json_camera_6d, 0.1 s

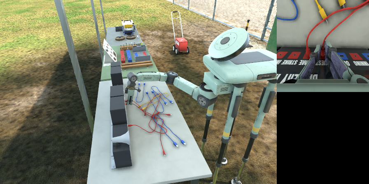R -77 91 1607, -11 86 51, 14 52 -84, 11. Base. Camera 1808, -7 -84 -53
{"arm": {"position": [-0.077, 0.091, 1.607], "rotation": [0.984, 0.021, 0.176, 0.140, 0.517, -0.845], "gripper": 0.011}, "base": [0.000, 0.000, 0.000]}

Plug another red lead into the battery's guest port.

{"arm": {"position": [-0.089, 0.093, 1.605], "rotation": [0.981, 0.046, 0.191, 0.140, 0.520, -0.843], "gripper": 0.000}, "base": [0.000, 0.000, 0.000]}
